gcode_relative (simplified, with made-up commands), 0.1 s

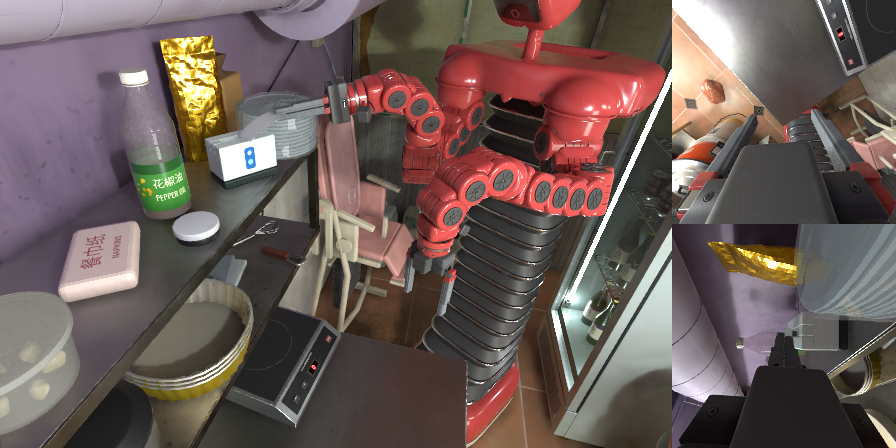R 777 -155 745, 87 -47 -14, -13 6 -99, 2. L 655 170 395, 0 0 -100, 0 -100 0, 80. Camera 1213 521 1007, -54 -63 -56, -76 65 1

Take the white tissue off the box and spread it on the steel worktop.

T1 G91 G1 X-2.2 Y6.8 Z0.8 A0.0 B0.0 C0.0 S0.0
T2 G91 G1 X3.3 Y1.5 Z-2.2 A-0.7 B-0.8 C-1.0 S80.0
